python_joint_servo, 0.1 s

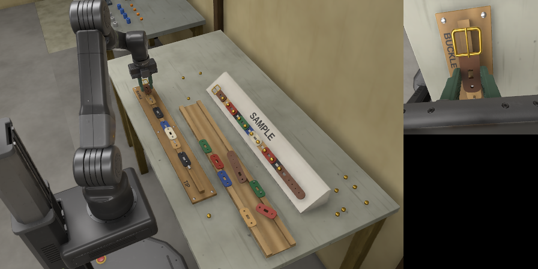R joints -66 49 74 0 57 -21, 347 498 62, 0 0 -100, 100 -4 0, 29. Torso joints 477. Base. Camera 83 -791 1020, 26 67 -70, 91 -41 -5
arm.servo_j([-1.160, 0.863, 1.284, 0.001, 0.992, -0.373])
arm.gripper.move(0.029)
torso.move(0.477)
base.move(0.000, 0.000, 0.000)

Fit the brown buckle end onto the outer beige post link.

arm.servo_j([-1.165, 0.871, 1.283, 0.002, 0.985, -0.409])
arm.gripper.move(0.019)
